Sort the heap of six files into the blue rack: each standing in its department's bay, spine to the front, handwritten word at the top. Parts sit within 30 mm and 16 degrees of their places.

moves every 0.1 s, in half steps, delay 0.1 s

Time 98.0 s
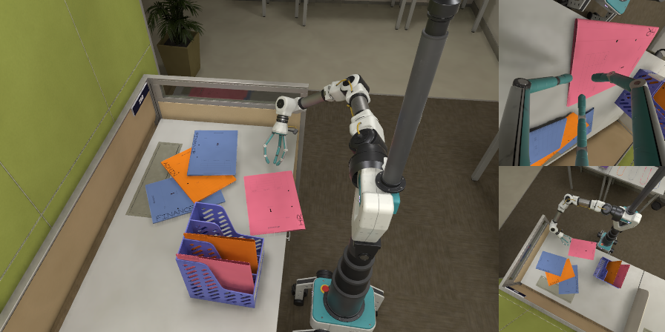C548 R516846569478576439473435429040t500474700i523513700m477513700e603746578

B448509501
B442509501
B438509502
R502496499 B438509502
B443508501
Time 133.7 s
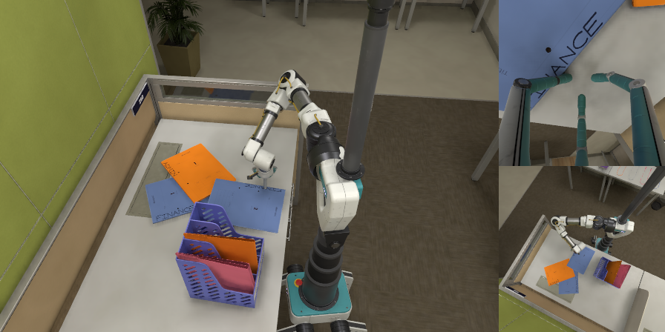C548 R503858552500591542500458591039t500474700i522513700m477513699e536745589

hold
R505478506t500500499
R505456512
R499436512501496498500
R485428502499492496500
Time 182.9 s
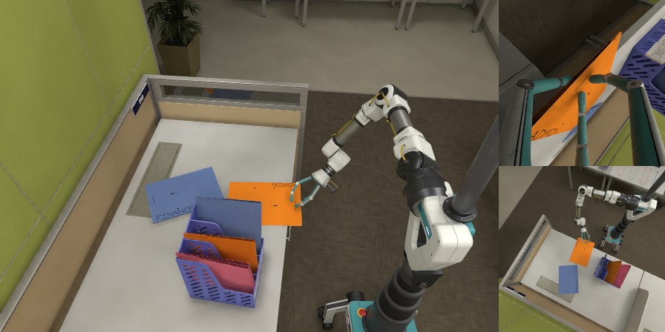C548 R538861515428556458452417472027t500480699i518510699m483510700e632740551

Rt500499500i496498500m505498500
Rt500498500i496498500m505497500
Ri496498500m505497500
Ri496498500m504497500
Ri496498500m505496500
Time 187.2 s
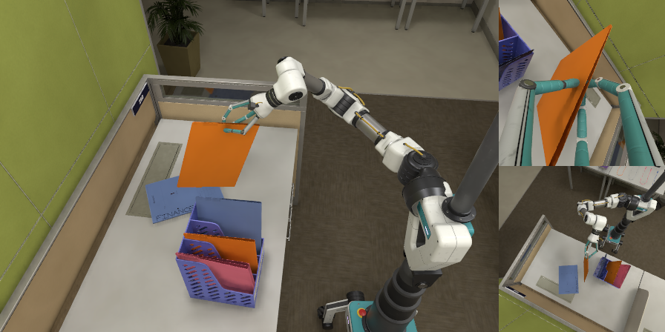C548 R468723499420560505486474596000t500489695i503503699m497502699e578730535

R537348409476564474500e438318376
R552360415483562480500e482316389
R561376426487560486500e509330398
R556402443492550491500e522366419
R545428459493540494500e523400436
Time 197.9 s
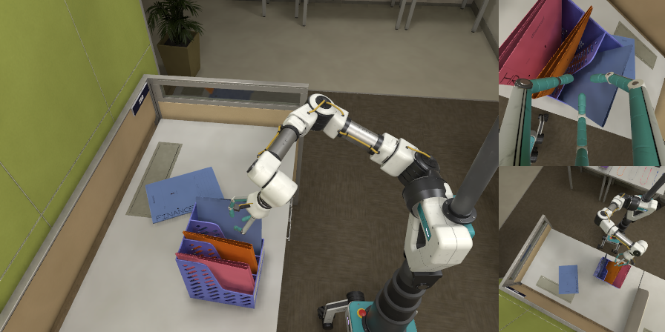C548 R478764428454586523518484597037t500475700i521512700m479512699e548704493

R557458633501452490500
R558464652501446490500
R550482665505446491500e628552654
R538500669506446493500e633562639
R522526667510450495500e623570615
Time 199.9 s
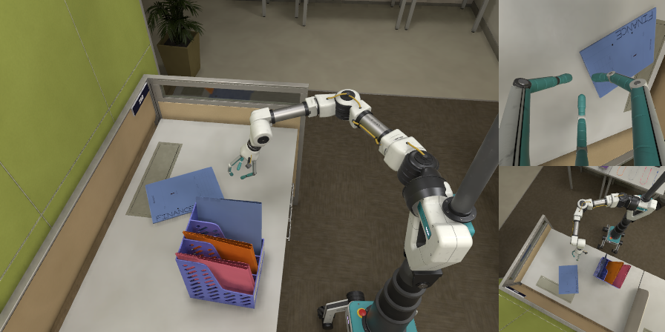C548 R471821529462592510426463556040t500474700i523513700m477513699e585738540

R465608563519484491500
R474582547514488494500
R486548527509492496500
hold
hold
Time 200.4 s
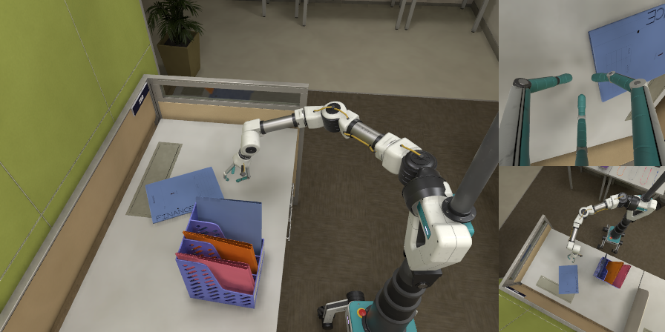C548 R464842542467593517418463543040t500474700i523513700m477513699e574746533

R502500499
hold
hold
hold
B506497504
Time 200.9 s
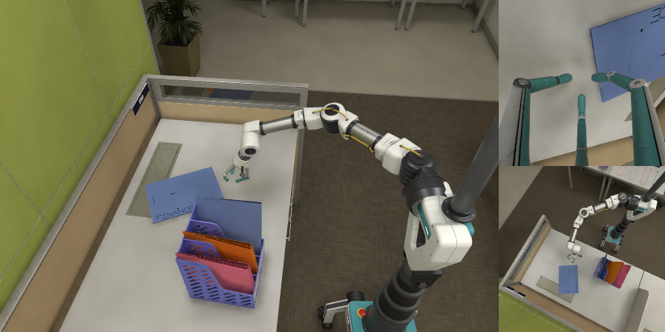C548 R464843542467593517417463542040t500474700i523513700m477513699e573747533

B515493511
B526488519
B536484526
B545480532
B552478537
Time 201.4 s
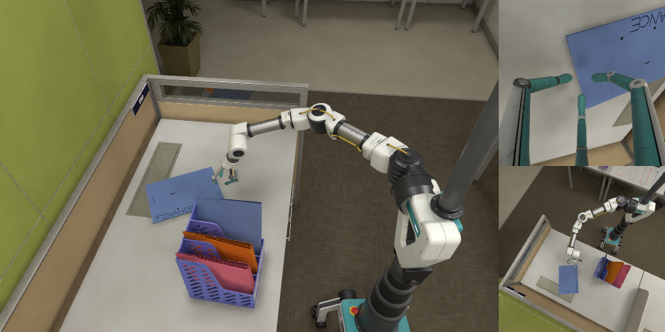C548 R447842537466593516415462538040t500474700i523513700m477513699e556747534

B557476541
B560475543
B560475543
B558476542
B555478539
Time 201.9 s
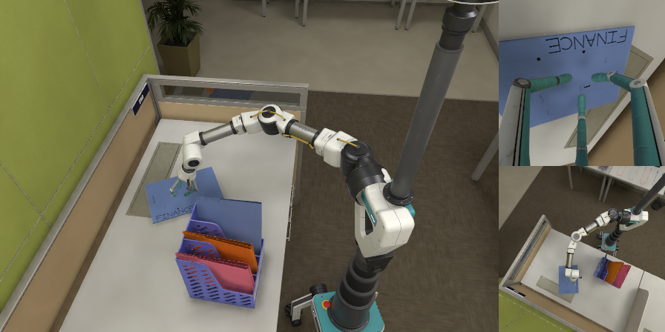C548 R398843521464593510410463524040t500474700i523513700m477513699e507747533

B549480535
B540483529
B530486523
B520491515
B510496507
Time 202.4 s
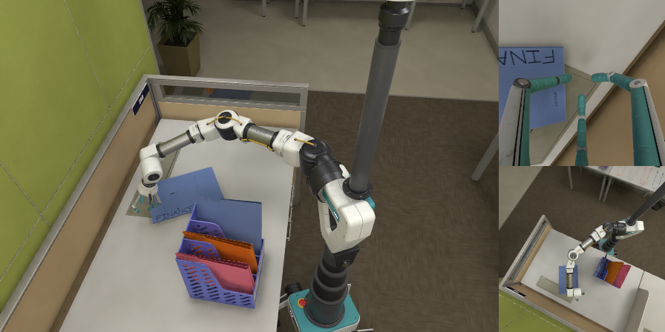C548 R363843502463593506408463514040t500474700i523513700m477513699e468746527

hold
hold
hold
hold
hold
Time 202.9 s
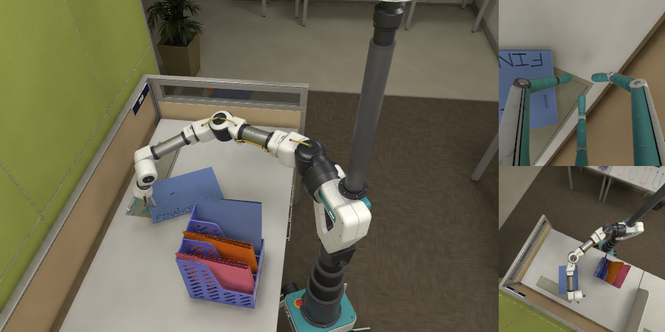C548 R358842498463593506408462512040t500474700i523513700m477513699e464747526

hold
hold
hold
R500522500
R499546502
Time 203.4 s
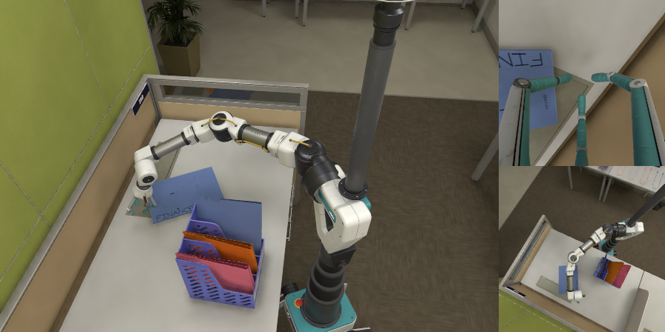C548 R358843499463593505408463512040t500474700i523513700m477513699e464747526

R499570502498500499500
R502576501
R508564500
R516546503500502500500
R535524508
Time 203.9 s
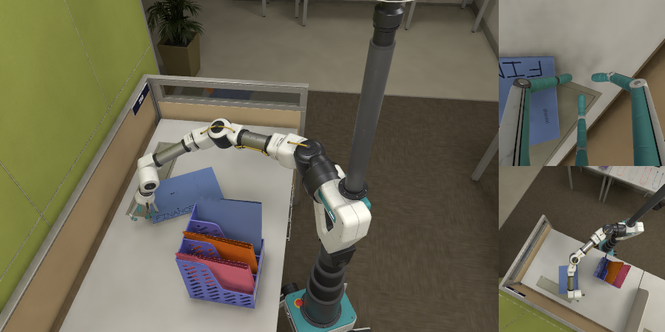C548 R358856499464593505408463513040t500474700i523513700m477513699e463753523

R556510516500506500500
R584502527500508500500
R603498532500510500500
R616498544502510501500
R620496545500512500500t500497500
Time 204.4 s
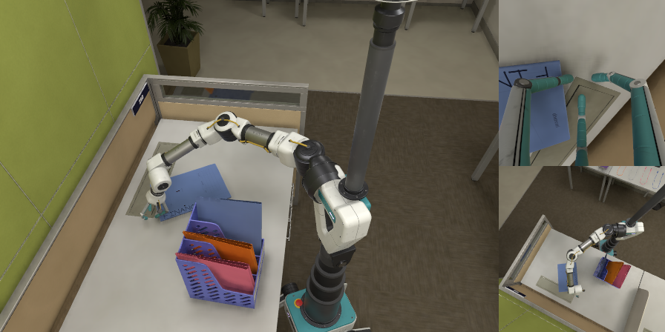C548 R370858504463593507409463517039t500475700i523513700m477513699e469752531

R620498547500514500500
R615498548501514498500
R602498544501514498500
R583498537500512500500
R553498524
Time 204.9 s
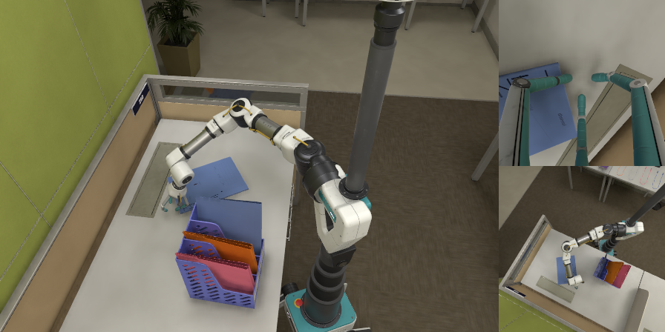C548 R392858513464593510411462525040t500474699i523513700m477513699e484747547

R530498513
hold
R506498500
hold
Rt500498501
hold
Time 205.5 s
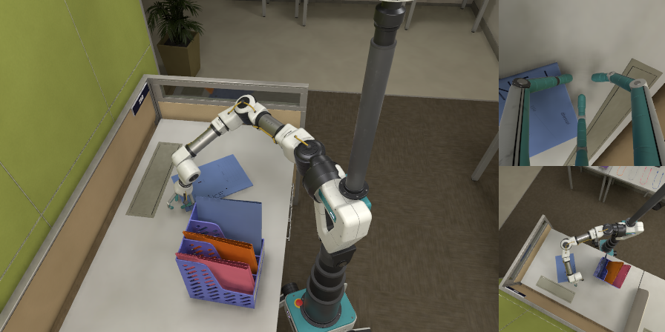C548 R397858516464593511411462527039t500474699i523513700m477513699e489746550

R501494498
R493480494
R486464490501500498500
R484446491e496486499
R485438500499502498500t500501500e501482502
R486444525497506497500
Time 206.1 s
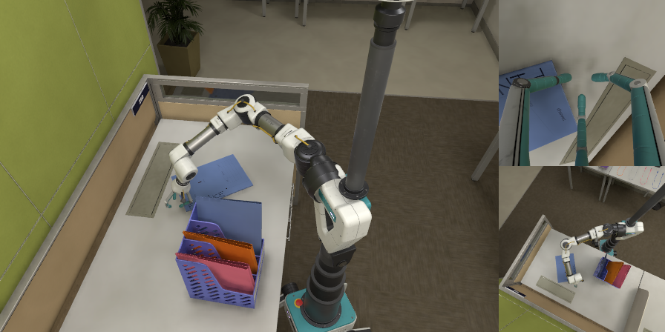C548 R395853515465593511411463527041t500472700i523513700m477513699e488746550

R486456554495512494500
R482468591494518492500
R476472618493524494500
R472478640495526494500
R467486649497526497500
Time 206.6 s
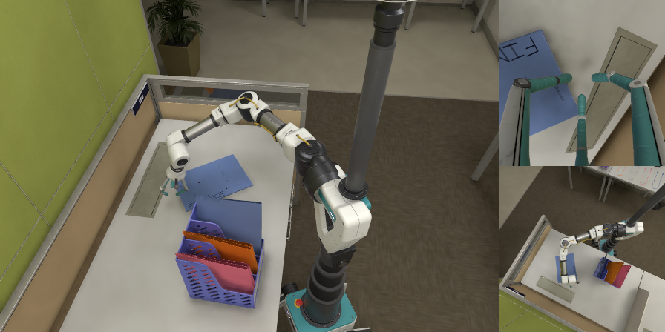C548 R391846530470595511413468538040t500473700i523513700m477513699e491743552

R465496654498524499500
R463504654501520502500
R463510648505516504500
R466514638509514505500
R473512613508510507500
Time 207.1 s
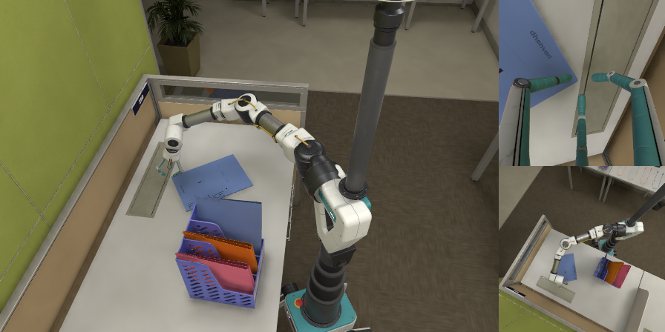C548 R384847560473595515419469550040t500473700i523513700m477513699e489745551

R482508584508508507500
R491502554
hold
hold
hold
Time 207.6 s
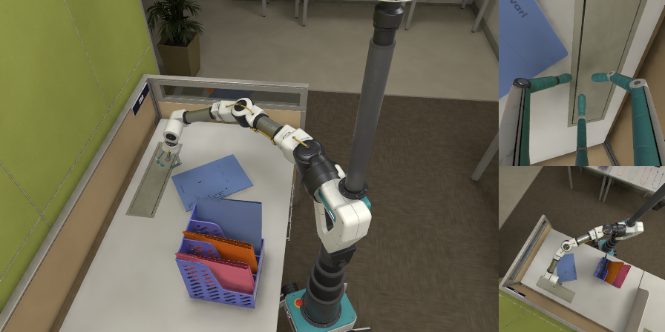C548 R380849575471594519422465552040t500473700i523513700m477513699e486749548

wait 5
R504494495
hold
hold
hold
R504518499
R504540499502500501500e476524481
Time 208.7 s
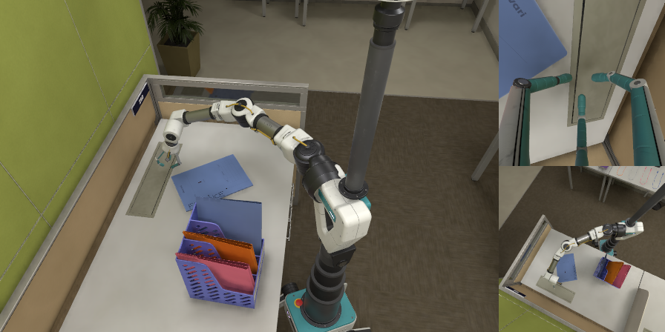C548 R380849575470593520422464552040t500473700i523513700m477513699e486748548

R504556499e474530476
R504554495
R509538484499498502500
R516520467
R524508445501494502500
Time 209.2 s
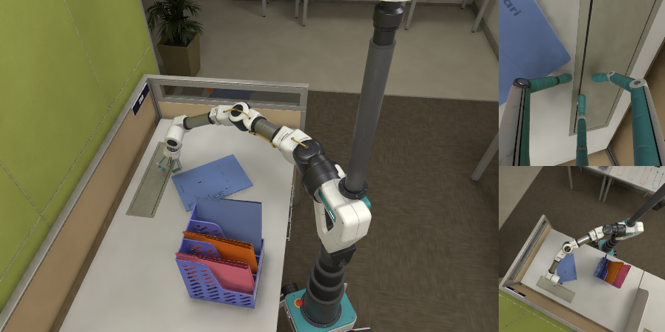C548 R380858574470593520422464552040t500473700i523513700m477513699e483752546

R531502422502492501500t500498500
R539500403502490501500t500496500
R544500392500488500500
R551498388499488502500t500494501
R556498387499488502500t500493502
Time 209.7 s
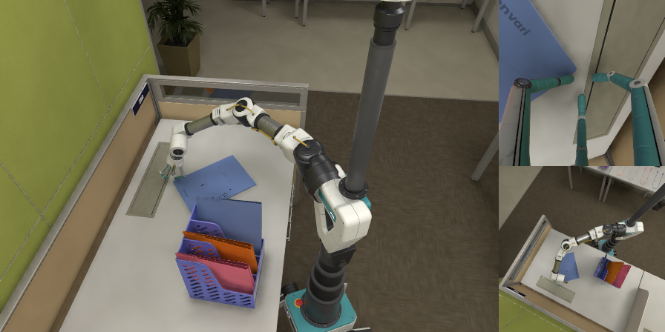C548 R385859560468593520420463547037t500477698i523513700m477513699e488748550

R562500389501488502500
R567500392502488501500t500493502
R573500394502490501500t500493502
R575500399500490500500t500492502
R581500401499490502500t500491502
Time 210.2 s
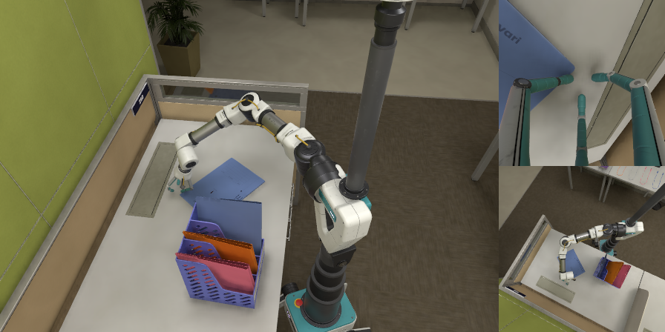C548 R395859541466592518417461541038t500477699i523513700m477513699e494746554

R584502406499490502500
R589502409501490502500t500491502
R592502412501490502500t500491502
R597502418502490501500t500490502
R602502421502492501500
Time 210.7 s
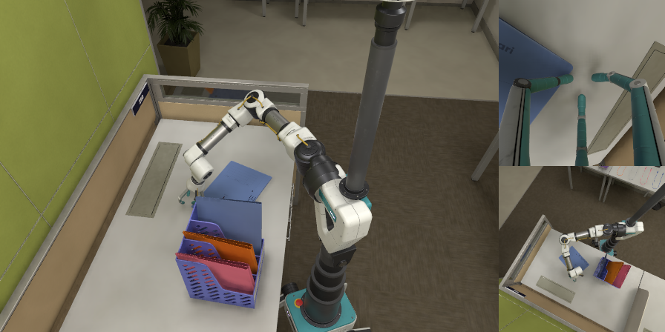C548 R410859522463592516416460535039t500476699i523513700m477513699e499745557

R605502426502492501500
R605502433499494502500t500490503
R595502444499494502500t500489503
R582502455
R555502470
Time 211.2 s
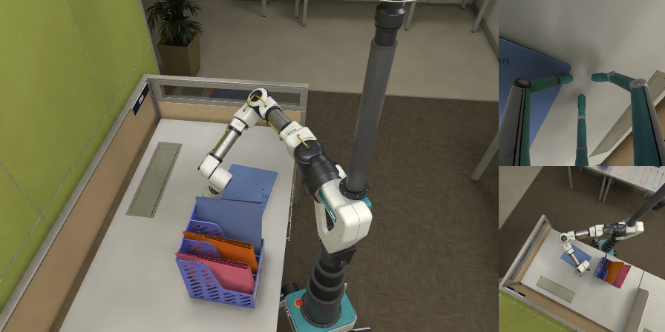C548 R431858507461591514414458530039t500475700i523513700m477513699e503744558

R532504484t500489502
hold
hold
Rt500488502
Rt500488501
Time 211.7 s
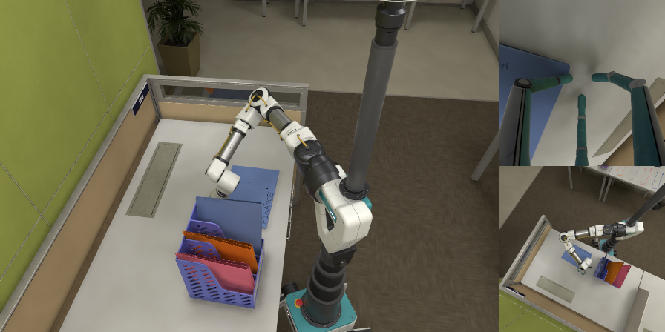C548 R437858503460591513414458529039t500475700i523513700m477513699e503745559

R506504502
R505506512502506501500
R510508522502512501500
R527508522502524501500t500489502
R549508516501538498500
R577508506501554498500t500489503
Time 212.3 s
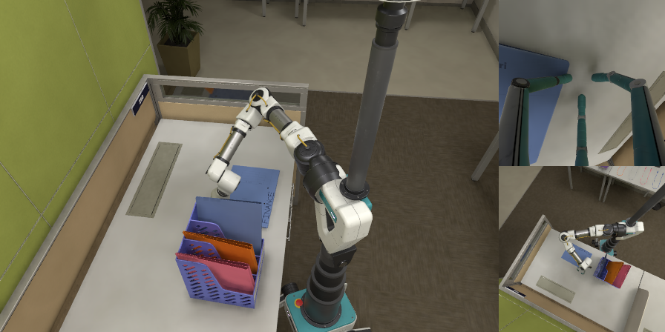C548 R438858505461591515416458534040t500474699i523513700m477513699e504744559

R598506501501570498500e474508488
R615506500501582498500e470508487
R622506504501588498500t500486503e471510485
R625506507501592498500t500485503e476510489
R626506512501596498500
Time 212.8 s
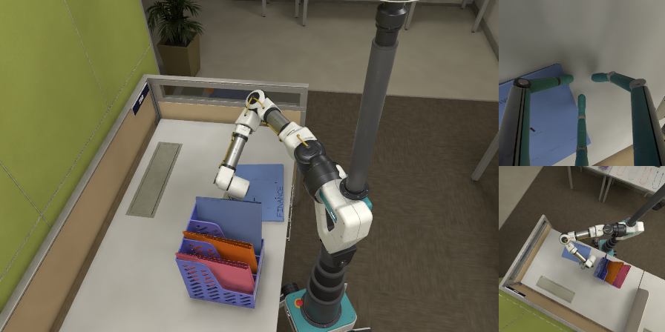C548 R456859507473592529439460568038t500476699i523513700m477513699e500746557

R625506514501598498500
R624506517501598498500t500484504
R615506519501594498500
R605506520500588500500t500484504
R585506516501572498500
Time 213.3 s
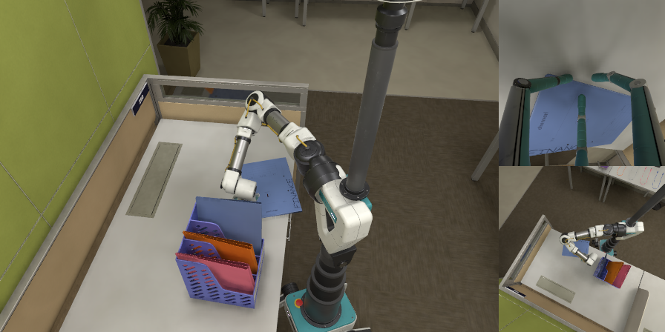C548 R480859509496592538492462592039t500475699i523513700m477513699e500747557

R564504515501556498500t500485503
R537490509502536499500
R513474504502520499500
R498454499t500490502
R493442496t500497500
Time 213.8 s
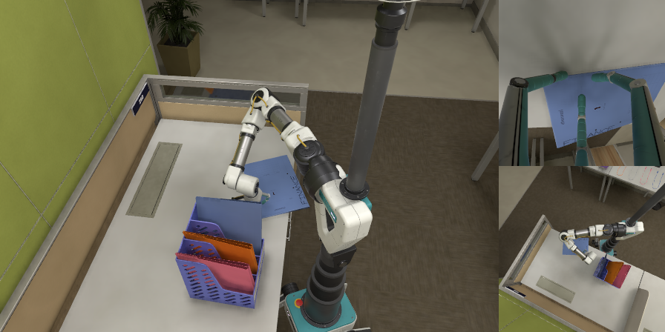C548 R492856512510593536526463589048t500461702i523513700m477513699e506745560

R495450496t500510498
Rt500513497
R501486498
Rt500505499
hold
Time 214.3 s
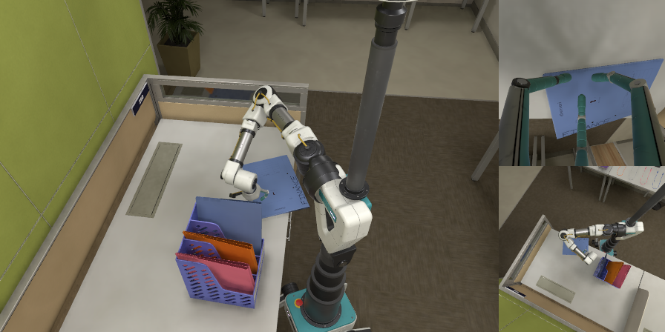C548 R491849511511593536527462589041t500473700i523513700m477513699e508743561

hold
hold
hold
hold
R500500500
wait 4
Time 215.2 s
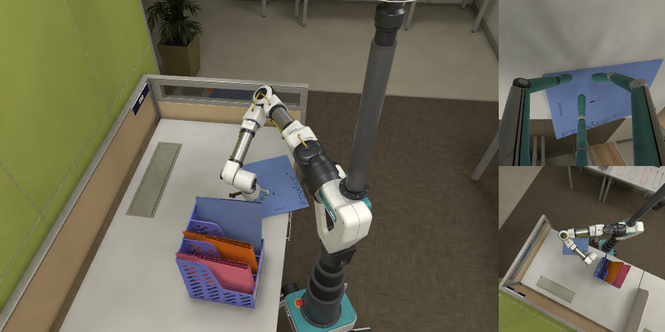C548 R491850512511593536527462589040t500474700i523513700m477513699e508743561

B498500497
B492501489
B483502476
B474504463
B466505452
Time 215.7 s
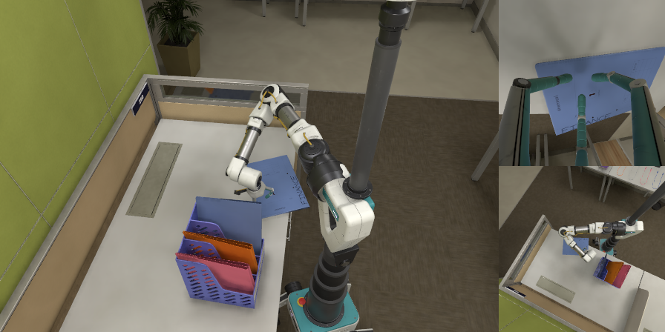C548 R500850516513592536531462587040t500474700i523513700m477513699e516743564

B459507443
B453508435
B449509429
B447510425
B446510424
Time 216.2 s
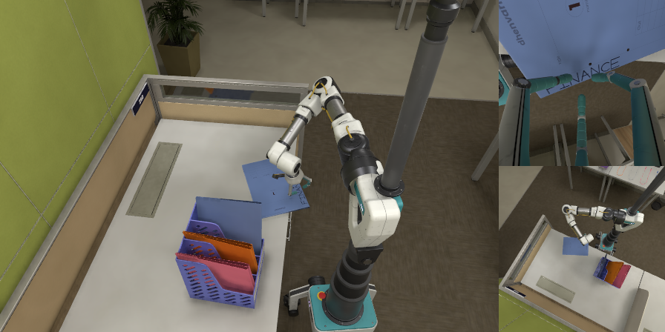C548 R548850531521593532551462577040t500474700i523513700m477513699e571743573

B447510425
B449509428
B452508433
B458507440
B465506449
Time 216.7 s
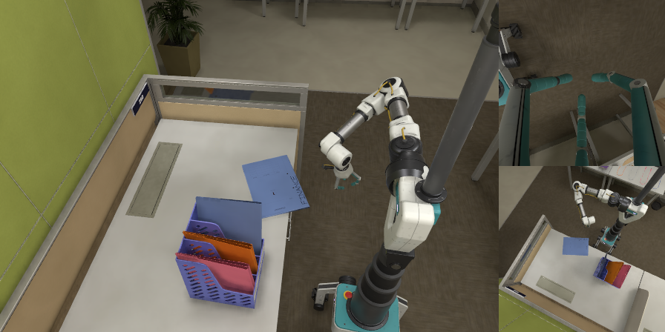C548 R600850534527593526568462563040t500474700i523513700m477513699e639744567

B472504460
B480503473
B490501486
hold
hold
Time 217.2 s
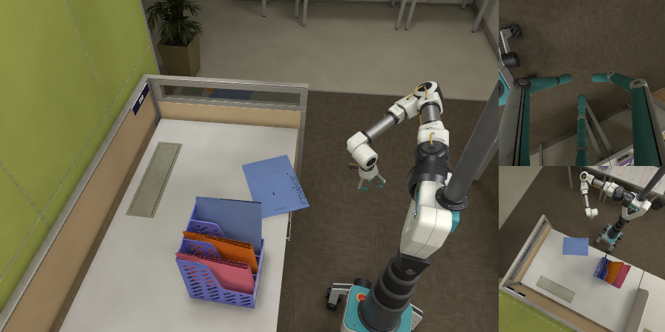C548 R628849530531593522576462553040t500474700i523513700m477513699e671743558

hold
hold
hold
hold
R486490490500490500500
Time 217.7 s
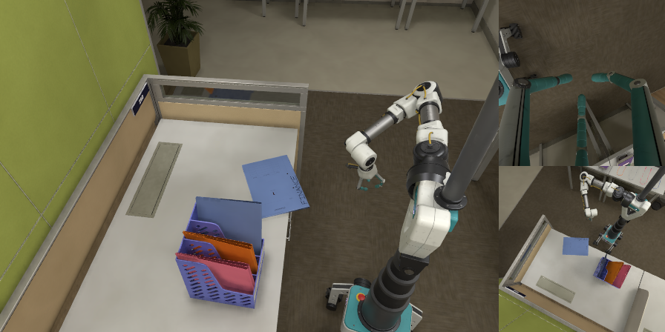C548 R627850530531593522576462553040t500474700i523513700m477513699e671743558

R468482482499480498500
R440472470499464498500
R416464461499452496500
R389458451502436494500
R370454445506424493500
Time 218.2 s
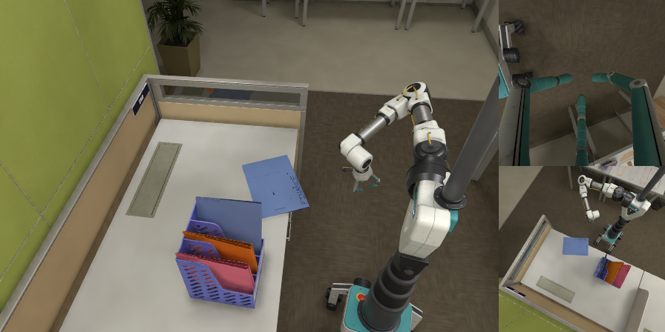C548 R617846526528592527563461567040t500474700i523513700m477513699e661746560

R357460440512414493500e304526501
R351468438518408495500e293522481
R354482437525404499500e292512464
R358494438530404503500e286484442
R367512442536406506500e293476423
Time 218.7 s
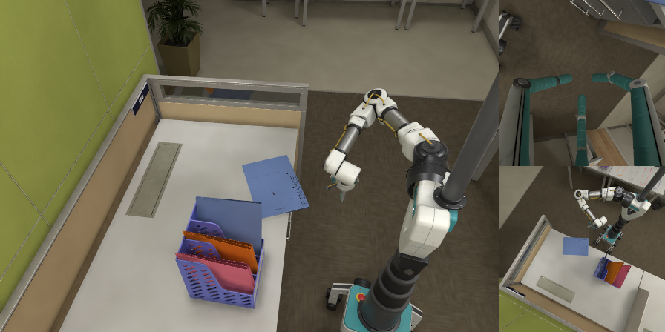C548 R587839516508588548514452586040t500474700i523513700m477513699e622751559

R374524447541408510500e300466406
R383538451544410515500e326486397
R391544454542412519500e356504395
R403546455538420519500e390522405
R418544459534430518500
